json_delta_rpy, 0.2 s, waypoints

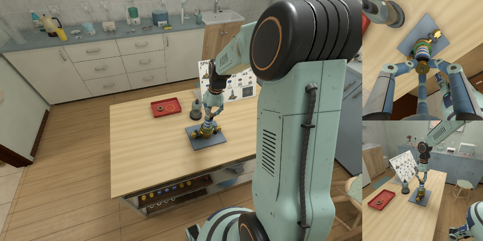R 479 -97 991, 0 0 -100, -96 -28 0, 24, tips 0 -20 146, 17 11 146, -18 10 146. Base. Camera 43 187 1553, 60 -19 -77, -30 -96 0

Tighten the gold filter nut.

{"arm": {"position": {"x": 0.0, "y": 0.4, "z": -0.1}, "rotation": {"roll": -0.1, "pitch": 0.0, "yaw": 1.0}, "grip": 0.06, "thumb": {"thumb_x": 0.0, "thumb_y": 2.5, "thumb_z": -1.0}, "index": {"index_x": -2.5, "index_y": -1.5, "index_z": -1.0}, "middle": {"middle_x": 3.0, "middle_y": -1.5, "middle_z": -1.0}}, "base": {"forward": 0.2, "left": 0.3, "turn_left": 0.0}}
